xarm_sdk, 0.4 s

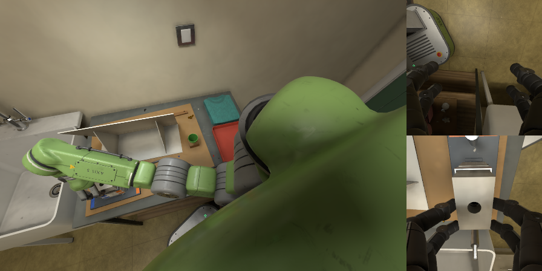R 474 153 132, 5 10 -99, -91 41 -1, 42, tips 18 -28 146, 18 29 145, -18 29 146, -18 -29 146. L 144 435 49, 0 0 -100, 42 91 0, 101, tips 18 58 147, 18 -58 147, -18 -58 147, -18 59 147. Base. Camera 83 -46 730, 39 -37 -84, -68 -73 0
right.set_servo_cartesian([474.4, 152.5, 132.0, -179.7, 6.6, -114.4])
right.set_gripper_position(281)
right.move_thumb(18.2, -28.3, 145.6)
right.move_index(18.4, 29.4, 145.4)
right.move_middle(-18.4, 29.0, 145.9)
right.move_ring(-18.4, -28.7, 145.9)
left.set_servo_cartesian([143.9, 435.3, 49.2, -179.9, 0.0, 155.4])
left.set_gripper_position(678)
left.move_thumb(18.4, 58.3, 147.1)
left.move_index(18.4, -58.2, 147.0)
left.move_middle(-18.4, -57.8, 147.3)
left.move_ring(-18.4, 58.6, 146.8)
base.move(0.0, 0.0, 0.0)

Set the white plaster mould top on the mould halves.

right.set_servo_cartesian([474.9, 152.8, 132.1, -179.7, 6.7, -114.4])
right.set_gripper_position(317)
right.move_thumb(18.2, -31.9, 146.0)
right.move_index(18.4, 32.1, 145.7)
right.move_middle(-18.4, 31.8, 146.2)
right.move_ring(-18.4, -31.4, 146.2)
left.set_servo_cartesian([143.8, 435.3, 49.3, -179.9, 0.0, 155.4])
left.move_thumb(18.4, 58.1, 147.1)
left.move_index(18.4, -58.6, 146.9)
left.move_middle(-18.4, -57.9, 147.2)
left.move_ring(-18.4, 58.3, 146.8)
base.move(-0.1, -0.1, 0.0)
